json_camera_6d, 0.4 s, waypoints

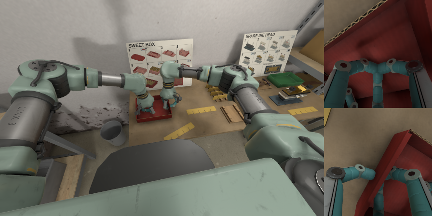R 39 -3 681, 3 76 65, -99 11 -8, 3, tips 0 -14 131, 6 5 134, -5 5 133. L -74 19 675, 15 56 81, -98 22 4, 0, tips 0 6 130, 5 -4 131, -6 -4 131. Base. Head -10 53. Camera 1394, 0 -60 -80
{"right": {"position": [0.039, -0.003, 0.681], "rotation": [0.135, 0.638, -0.758, -0.990, 0.111, -0.084], "gripper": 0.003, "thumb": [0.000, -0.014, 0.131], "index": [0.006, 0.005, 0.134], "middle": [-0.005, 0.005, 0.133]}, "left": {"position": [-0.074, 0.019, 0.675], "rotation": [0.155, 0.800, -0.579, -0.976, 0.216, 0.037], "gripper": 0.000, "thumb": [0.000, 0.006, 0.130], "index": [0.005, -0.004, 0.131], "middle": [-0.006, -0.004, 0.131]}, "base": [0.000, 0.000, 0.000], "head": [-0.172, 0.929]}

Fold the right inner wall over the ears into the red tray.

{"right": {"position": [0.040, -0.010, 0.678], "rotation": [0.133, 0.550, -0.824, -0.990, 0.110, -0.087], "gripper": 0.004, "thumb": [0.000, -0.003, 0.124], "index": [-0.011, -0.006, 0.115], "middle": [0.012, -0.007, 0.116]}, "left": {"position": [-0.075, 0.028, 0.683], "rotation": [0.153, 0.796, -0.585, -0.976, 0.214, 0.037], "gripper": 0.015, "thumb": [0.000, -0.008, 0.119], "index": [-0.016, 0.009, 0.110], "middle": [0.017, 0.010, 0.109]}, "base": [0.000, 0.000, 0.000], "head": [-0.172, 0.929]}
